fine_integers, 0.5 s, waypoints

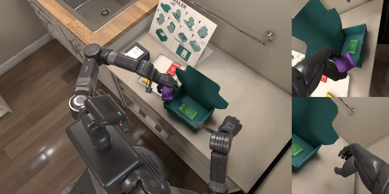R 500 -226 954, 17 4 -98, 96 22 18, 40, tips 15 19 124, 21 75 126, 3 74 125, -13 75 121, -28 77 109. L 443 117 896, -3 -2 -100, -77 64 1, 53, tips 15 -13 124, 21 -81 125, 4 -81 125, -13 -81 121, -27 -77 110. Base. Camera 65 -318 1979, 22 40 -89, 78 -63 -9
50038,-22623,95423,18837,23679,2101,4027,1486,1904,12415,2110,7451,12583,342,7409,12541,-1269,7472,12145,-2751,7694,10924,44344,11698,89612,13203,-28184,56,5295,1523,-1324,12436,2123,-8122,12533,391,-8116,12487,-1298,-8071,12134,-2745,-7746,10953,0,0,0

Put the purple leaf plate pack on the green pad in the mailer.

50059,-22749,95394,18796,23670,2120,4107,1503,1899,12412,2197,7431,12588,329,7436,12547,-1271,7476,12142,-2711,7723,10953,48103,-91,86920,21830,-22309,-12,3838,1522,-2786,12246,2108,-7254,12460,400,-7674,12418,-1274,-7864,12191,-2738,-7732,10954,-48,-28,-2
